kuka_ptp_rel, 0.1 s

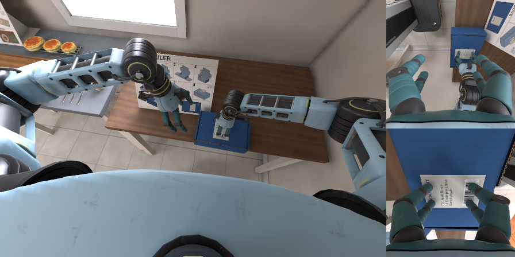R joints 67 31 -105 93 -116 65 76, 424 -106 870, 4 0 -100, -100 9 -4, 62, tips 19 -39 131, 19 39 131, -19 39 131, -19 -39 131. L joints 68 51 -75 130 -96 78 73, 347 69 1091, -2 -34 -94, 100 -7 0, 90, tips 19 53 132, 19 -53 131, -19 -53 131, -19 53 131. Torso joints 843. Base. Head 6 66. Camera 112 7 1520, 40 4 -91, 11 -99 0

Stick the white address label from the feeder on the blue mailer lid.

R: PTP_REL {A1 0.95, A2 0.97, A3 0.40, A4 1.90, A5 0.44, A6 1.10, A7 0.34}
R: GRIP(80.4)
R: SET_thumb({thumb_x 0.0, thumb_y -4.4, thumb_z 0.0})
R: SET_index({index_x 0.0, index_y 6.4, index_z -0.4})
R: SET_middle({middle_x 0.0, middle_y 6.3, middle_z -0.2})
R: SET_ring({ring_x 0.0, ring_y -4.7, ring_z 0.0})
L: PTP_REL {A1 0.00, A2 0.05, A3 0.00, A4 0.12, A5 -0.03, A6 -0.01, A7 0.07}
